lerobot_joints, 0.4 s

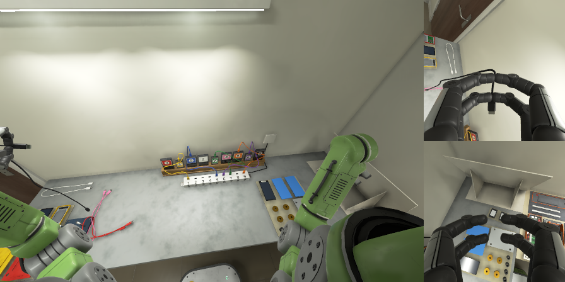R joints 45 -16 69 88 28 -131 157, 357 -588 331, 16 -62 -77, -97 -26 1, 20, tips 19 -18 131, 18 18 131, -18 18 130, -18 -18 131. L joints 47 23 39 113 137 146 -90, 476 526 530, 77 46 -45, 59 -23 78, 0, tips 18 6 131, 18 -6 131, -18 -11 130, -18 4 131. Torso joints 808. Base. Camera 114 -12 808, 71 -11 -69, -15 -99 0
{"right_j1.pos": 45.1, "right_j2.pos": -15.5, "right_j3.pos": 68.9, "right_j4.pos": 87.5, "right_j5.pos": 28.5, "right_j6.pos": -131.4, "right_j7.pos": 156.7, "right_grip.pos": 16, "right_thumb_x.pos": 18.5, "right_thumb_y.pos": -17.8, "right_thumb_z.pos": 130.6, "right_index_x.pos": 18.4, "right_index_y.pos": 18.2, "right_index_z.pos": 130.6, "right_middle_x.pos": -18.4, "right_middle_y.pos": 17.7, "right_middle_z.pos": 130.5, "right_ring_x.pos": -18.4, "right_ring_y.pos": -17.9, "right_ring_z.pos": 130.5, "left_j1.pos": 46.9, "left_j2.pos": 23.1, "left_j3.pos": 39.0, "left_j4.pos": 113.1, "left_j5.pos": 137.1, "left_j6.pos": 145.9, "left_j7.pos": -89.6, "left_grip.pos": 0, "left_thumb_x.pos": 18.5, "left_thumb_y.pos": 5.7, "left_thumb_z.pos": 131.3, "left_index_x.pos": 18.4, "left_index_y.pos": -6.0, "left_index_z.pos": 131.4, "left_middle_x.pos": -18.4, "left_middle_y.pos": -10.8, "left_middle_z.pos": 130.5, "left_ring_x.pos": -18.4, "left_ring_y.pos": 3.7, "left_ring_z.pos": 130.7, "t1.pos": 807.5, "forward.pos": 0.0, "left.pos": 0.0, "turn_left.pos": 0.0}

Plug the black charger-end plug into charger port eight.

{"right_j1.pos": 45.0, "right_j2.pos": -15.5, "right_j3.pos": 68.9, "right_j4.pos": 87.5, "right_j5.pos": 28.5, "right_j6.pos": -131.4, "right_j7.pos": 156.7, "right_grip.pos": 16, "right_thumb_x.pos": 19.0, "right_thumb_y.pos": -18.4, "right_thumb_z.pos": 130.6, "right_index_x.pos": 18.4, "right_index_y.pos": 18.7, "right_index_z.pos": 130.3, "right_middle_x.pos": -18.4, "right_middle_y.pos": 17.1, "right_middle_z.pos": 130.0, "right_ring_x.pos": -18.4, "right_ring_y.pos": -17.2, "right_ring_z.pos": 130.2, "left_j1.pos": 46.9, "left_j2.pos": 23.1, "left_j3.pos": 39.0, "left_j4.pos": 113.1, "left_j5.pos": 137.1, "left_j6.pos": 145.9, "left_j7.pos": -89.6, "left_grip.pos": 0, "left_thumb_x.pos": 18.4, "left_thumb_y.pos": -18.9, "left_thumb_z.pos": 108.2, "left_index_x.pos": 18.4, "left_index_y.pos": 29.1, "left_index_z.pos": 94.3, "left_middle_x.pos": -18.4, "left_middle_y.pos": 24.2, "left_middle_z.pos": 97.5, "left_ring_x.pos": -18.4, "left_ring_y.pos": -30.2, "left_ring_z.pos": 94.7, "t1.pos": 807.5, "forward.pos": 0.0, "left.pos": -0.1, "turn_left.pos": 0.0}
